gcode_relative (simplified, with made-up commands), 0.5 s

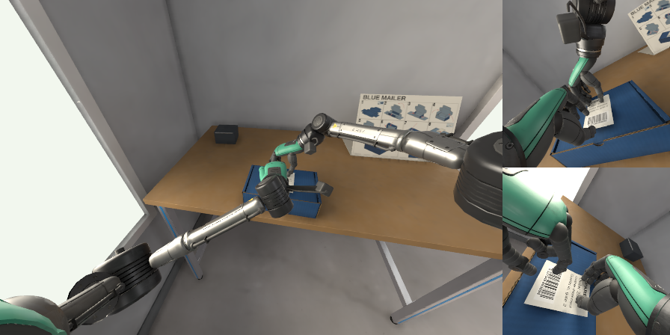R 624 -2 92, 0 1 -100, 28 96 1, 30, tips 15 24 124, 21 68 125, 4 69 125, -13 70 121, -28 72 109. L 534 3 112, 43 -8 -90, -89 -16 -42, 12, tips 15 -28 125, 15 -66 125, 6 -44 74, -10 -40 66, -21 -39 60. Base. Camera 127 16 481, 78 15 -60, 18 -98 -2

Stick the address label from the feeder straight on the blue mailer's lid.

T1 G91 G1 X-1.0 Y-0.3 Z25.4 A0.0 B0.0 C0.0 S31.3
T1 M100 (thumb) -1.0 -1.0 0.0
T1 M100 (index) 0.0 1.0 1.0
T2 G91 G1 X-18.7 Y74.2 Z64.4 A0.0 B0.0 C0.0 S11.7
